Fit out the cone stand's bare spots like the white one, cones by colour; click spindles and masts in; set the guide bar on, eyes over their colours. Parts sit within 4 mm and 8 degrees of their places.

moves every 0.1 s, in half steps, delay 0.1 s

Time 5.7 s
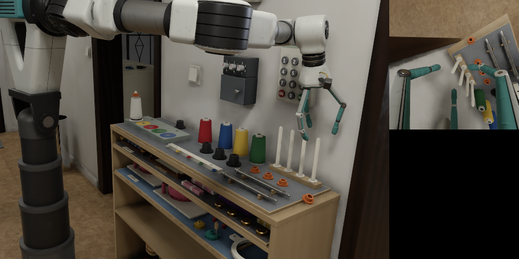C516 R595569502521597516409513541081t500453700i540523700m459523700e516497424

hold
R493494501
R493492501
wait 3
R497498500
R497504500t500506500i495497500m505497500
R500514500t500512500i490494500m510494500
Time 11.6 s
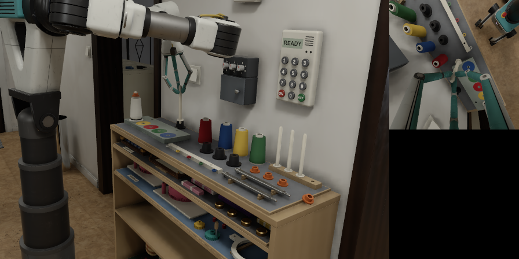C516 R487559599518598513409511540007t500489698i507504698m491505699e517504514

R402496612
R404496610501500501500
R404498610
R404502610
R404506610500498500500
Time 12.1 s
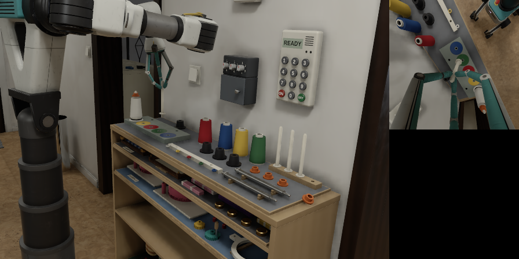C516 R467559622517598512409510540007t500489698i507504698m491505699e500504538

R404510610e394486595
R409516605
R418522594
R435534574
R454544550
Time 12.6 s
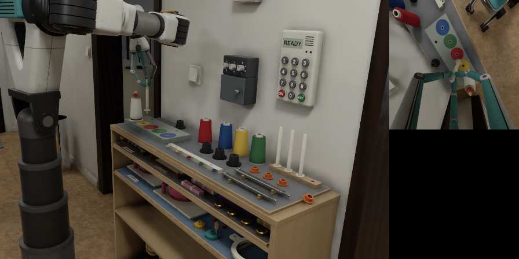C516 R451562641517598512409511540007t500489698i507504698m491505699e482502553

R473544529
R487538513
R494526503501500501500
R497518500
R499510499
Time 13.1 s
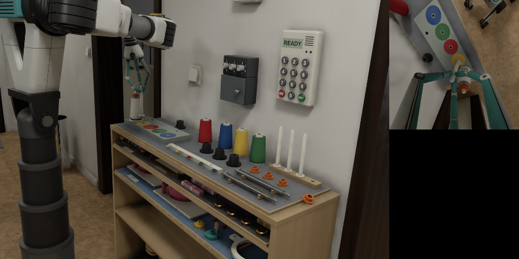C516 R444571648516598512409510540007t500489698i507504698m491505699e474506557

Ri485490493m516487492
hold
hold
hold
hold
R499500499
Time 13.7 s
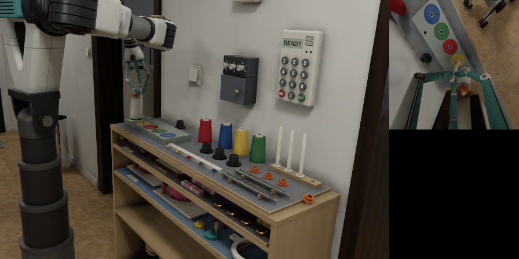C516 R445572648516598512409510540007t500489698i507504698m491504699e474506557

R500500497
hold
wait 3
R501500501
R504504504
R506506506
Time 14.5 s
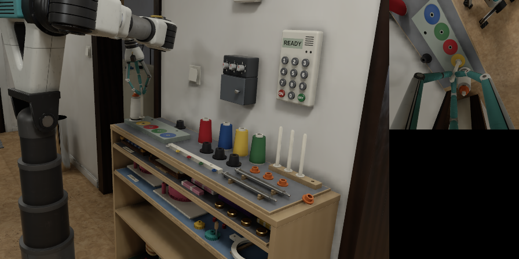C516 R445572648516598512409510540007t500489698i507504698m491504699e474506557

R506508506
R504510504
R501514501
R500518500
R499518499
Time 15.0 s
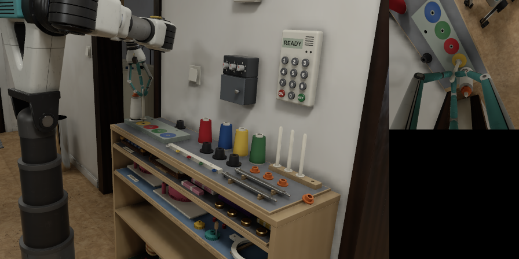C516 R446575649516598512409510540007t500489698i507504698m491504699e474507557

R497514497
hold
hold
hold
hold
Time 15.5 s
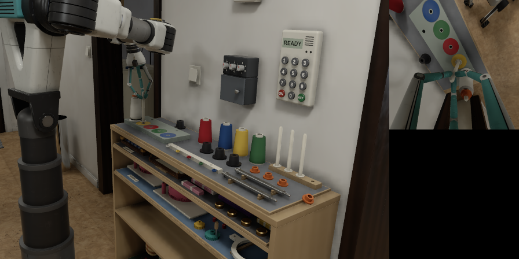C516 R446577649516598512409510540007t500489698i507504698m491504699e474509557

R496504499501500499500t499521491i477484487m526484486
R493512496503500497500t499526489i471481483m532480482
R493518496t499526489i470481483
R494520497t499526489m531479481
R496520499t499526489
R496526499
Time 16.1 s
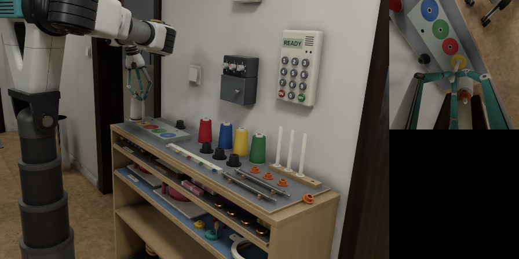C516 R446579649517598514409510540005t500489698i506504698m492504698e474510556

R497532500
R499538499
Ri470483483m532482483
R499532499
R499520499
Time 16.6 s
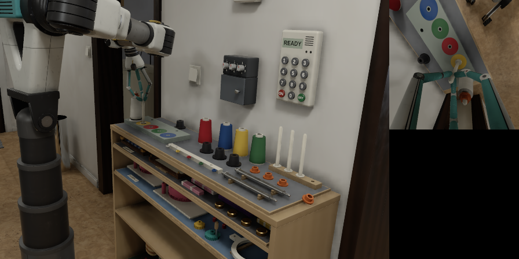C516 R446580649518597515409510540005t500489698i505503696m492503697e473511556

R500506500e503494500
R500496500
R499490499
R497490500
hold
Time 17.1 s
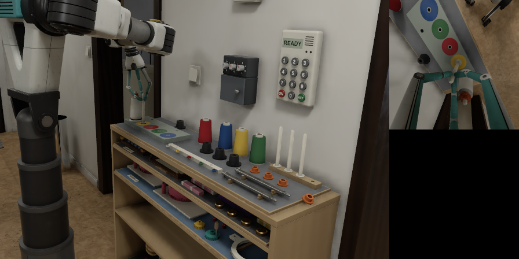C516 R446580649517598514409510540005t500489698i505503696m492504698e474510556

hold
Rt500520492i477486489m525485488
R497494500t500507498i492495497m509495497
Rt500499500i500500499m499500500
R497492500t500499500i500501500m499501500
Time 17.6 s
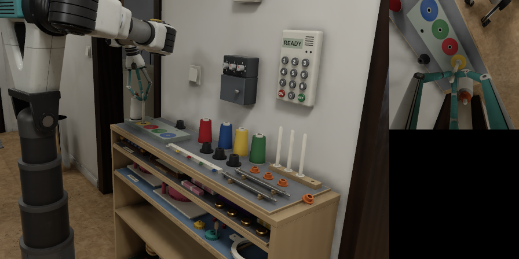C516 R446579649517598513409510540007t500488698i506504697m491505698e474509556

R499484499t500499499i501501499m499501499
R500472494t500498499m498501499
R513456482t500494500i506503500m494503500
R530444462t500487501i514508501m489506501
R556444437t500483501i518510502m484509501
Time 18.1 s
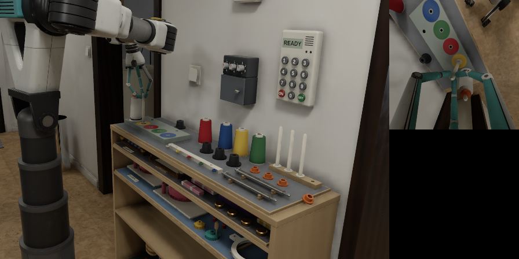C516 R447575648517598514409510540018t500482698i511507697m486508698e477507555

R578452413t500482501i519510502m482510501
R592464399t500482501i517509502m483510501e610492421
R599474392499500499500t500485501i514508501m486508501
R601482391t500492500
R601486388m496502500
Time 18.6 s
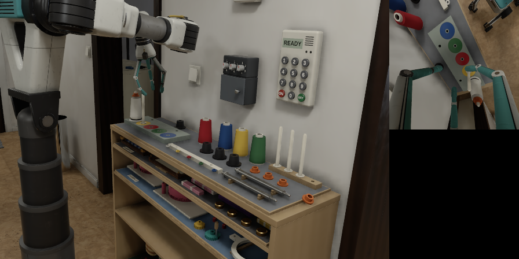C516 R462567633517597514409510540072t500456700i536520700m463521700e495506543

R598490388499502499500
R596490387
R594492387
R592492385499500499500e568494375
R591492384e563492367
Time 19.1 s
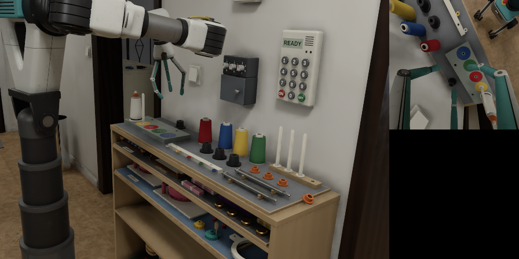C516 R485565607518597514409511540080t500454700i540523700m459523700e517507515

R589492382e554490364
R588494381500500497500e546492358
R585494378
R582496378
R581494377
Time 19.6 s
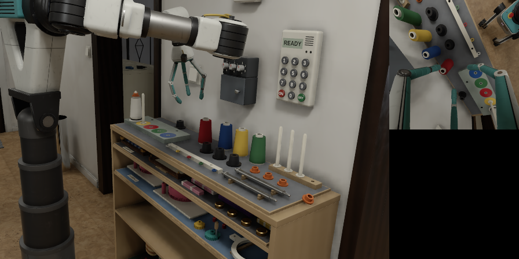C516 R504564583519597515409512540080t500454700i540523700m459523700e526505486

R584494380
R588494381
R594492387
R599490392
R605488398500500497500
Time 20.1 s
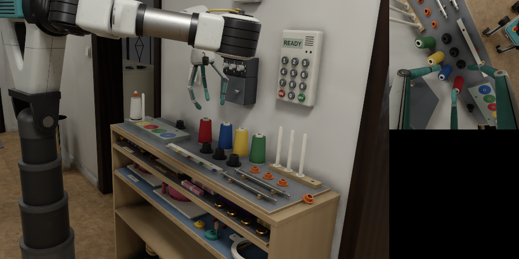C516 R523563559519597515409512540080t500454700i540523700m459523700e526501457

R610488404
R617484411
R623482420e476472418
R626486425
R628490431
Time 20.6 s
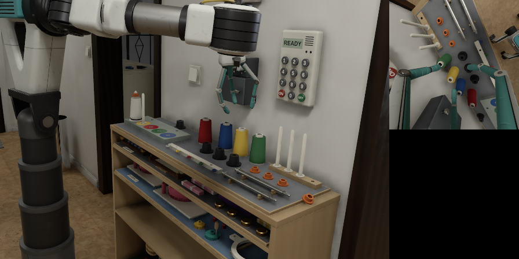C516 R547561541520597515409512540080t500454700i540523700m459523700e522497438

R621502438
R611514448
R584532466
R557542481
R530542493
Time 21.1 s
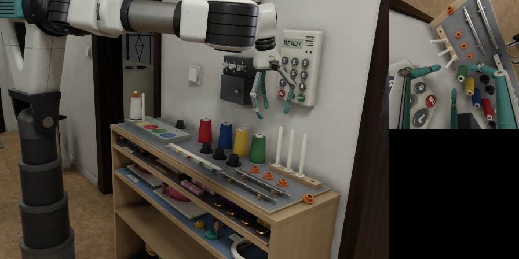C516 R570563530520597515409512540080t500454700i540523700m459523700e520496434

R514532500
hold
R499506501
R497500500501500499500
hold
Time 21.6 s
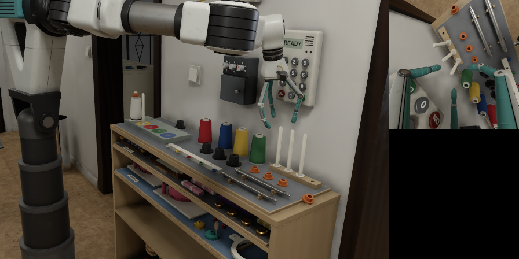C516 R573569530520597515409513540080t500454700i540523700m459523700e521498435

hold
hold
R499504504t500506500i495497500m505497500
R501512507t500511500i490494500m510495500
R507530510t500512500i489494500m511494500
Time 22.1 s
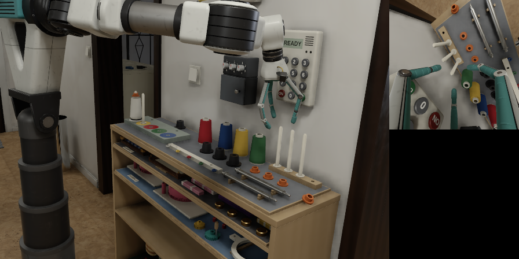C516 R574570530520597516409513540069t500460700i535520700m464521700e521498435

R510542513t500512500i489494500m511494500
R511548511t500512500i489494500m511494500
R508544509t500512500i489494500m511493500
R506532506t500512500i489493500m511493500
R501522504t500512500i489493500m511493500
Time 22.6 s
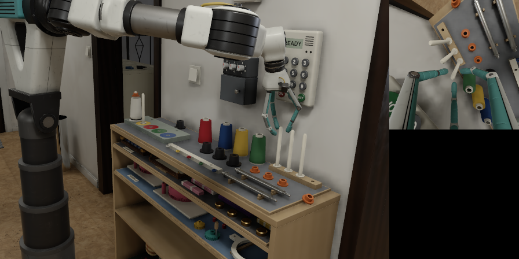C516 R576579532520597515409513540030t500479700i518511700m481511700e522501438

Rt500502499i498498499m503499499
R499504501t500506498i492496497m508495497
Rt500502500i497499500m503499500
Rm503498501
Rt500502501i502501501m501499501
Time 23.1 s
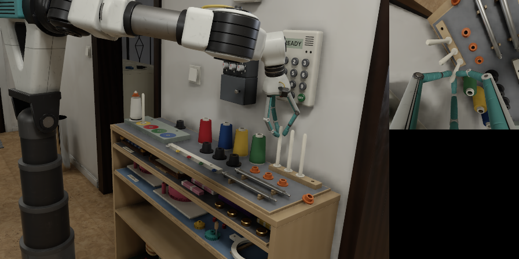C516 R577581533520597516409513540012t500487699i510506699m489506699e522502439

Rt500503499i496497498m505497498
Rt500509497i488493495m512493495
Rt500512495i483490493m516491493
Ri485491494
Rt500509497i489494496m511493495
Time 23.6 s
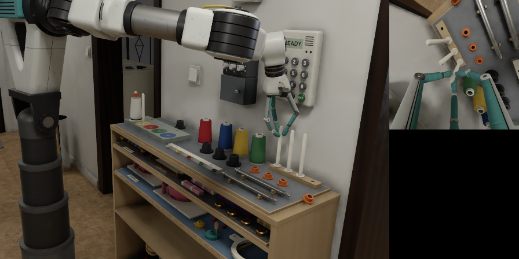C516 R577581533520597516409513540007t500489698i508505698m492505699e522502439

R496494501m511492495
Ri489493496
hold
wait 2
R496492499
R492484497
